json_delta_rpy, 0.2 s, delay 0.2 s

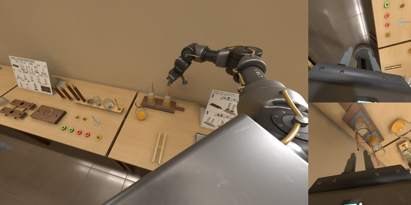R 617 -461 255, 33 8 -94, -26 97 0, 24. L 505 394 383, 0 0 -100, 26 -96 0, 42. Base. Head -30 51. Camera 116 -38 834, 54 -31 -78, -50 -87 0

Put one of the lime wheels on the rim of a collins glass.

{"right": {"position": {"x": -39.9, "y": -10.1, "z": -3.5}, "rotation": {"roll": -2.5, "pitch": 0.6, "yaw": 5.2}}}
